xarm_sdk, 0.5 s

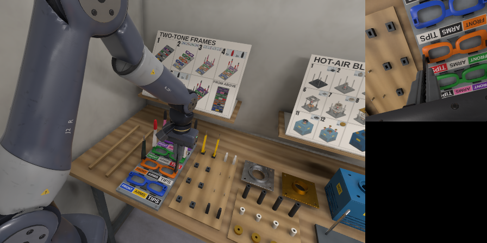R 324 -329 97, 0 -1 -100, 56 83 0, 4. Camera -154 -221 568, 81 -19 -55, -18 -98 8
arm.set_servo_cartesian([324.4, -328.5, 96.6, -179.9, 0.4, 146.1])
arm.set_gripper_position(34)

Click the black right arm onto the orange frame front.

arm.set_servo_cartesian([324.4, -328.6, 99.6, -180.0, 0.4, 146.1])
arm.set_gripper_position(3)
